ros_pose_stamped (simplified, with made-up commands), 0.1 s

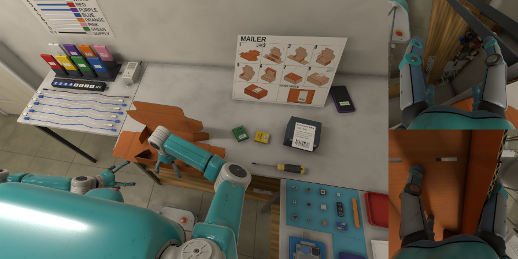R 364 -47 776, -7 1 -100, -67 74 5, 126, tips 0 -73 123, 73 0 123, 0 71 123, -72 0 123. L 286 194 707, 51 -28 -81, 43 90 -4, 126, tips 0 73 123, 73 0 123, 0 -72 123, -73 0 123. Base. Camera 93 -316 1653, 44 20 -87, 20 -97 -13
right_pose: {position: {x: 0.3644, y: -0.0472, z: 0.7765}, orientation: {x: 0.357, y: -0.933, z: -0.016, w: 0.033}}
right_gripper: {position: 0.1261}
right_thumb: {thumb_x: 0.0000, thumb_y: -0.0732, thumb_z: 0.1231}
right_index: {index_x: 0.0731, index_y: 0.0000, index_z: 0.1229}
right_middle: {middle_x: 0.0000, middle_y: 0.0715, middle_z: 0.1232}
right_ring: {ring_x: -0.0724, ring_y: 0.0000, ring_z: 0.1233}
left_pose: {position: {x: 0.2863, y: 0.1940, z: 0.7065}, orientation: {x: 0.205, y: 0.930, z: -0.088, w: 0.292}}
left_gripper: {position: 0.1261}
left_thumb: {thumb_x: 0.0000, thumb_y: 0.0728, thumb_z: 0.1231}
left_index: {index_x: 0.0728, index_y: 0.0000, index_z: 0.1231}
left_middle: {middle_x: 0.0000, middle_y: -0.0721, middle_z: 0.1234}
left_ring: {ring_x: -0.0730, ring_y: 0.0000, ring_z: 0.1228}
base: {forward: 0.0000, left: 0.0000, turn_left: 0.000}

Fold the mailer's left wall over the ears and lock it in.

right_pose: {position: {x: 0.3608, y: -0.0508, z: 0.7601}, orientation: {x: 0.359, y: -0.931, z: -0.032, w: 0.065}}
right_gripper: {position: 0.1164}
right_thumb: {thumb_x: 0.0000, thumb_y: -0.0572, thumb_z: 0.1272}
right_index: {index_x: 0.0727, index_y: 0.0000, index_z: 0.1232}
right_middle: {middle_x: 0.0000, middle_y: 0.0713, middle_z: 0.1233}
right_ring: {ring_x: -0.0562, ring_y: 0.0000, ring_z: 0.1278}
left_pose: {position: {x: 0.3064, y: 0.1933, z: 0.7064}, orientation: {x: 0.206, y: 0.930, z: -0.088, w: 0.291}}
left_thumb: {thumb_x: 0.0000, thumb_y: 0.0727, thumb_z: 0.1231}
left_middle: {middle_x: 0.0000, middle_y: -0.0724, middle_z: 0.1233}
left_ring: {ring_x: -0.0728, ring_y: 0.0000, ring_z: 0.1229}
